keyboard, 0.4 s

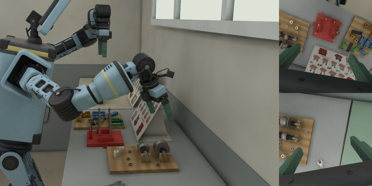R 89 348 1224, 34 92 20, 51 0 -86, 110. L -185 179 1720, -1 100 0, -28 0 96, 110. Base. Camera 648, 1 22 98, 100 -3 0

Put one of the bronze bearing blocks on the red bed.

L> a2 f24 w19 k1 q4 j2 x40
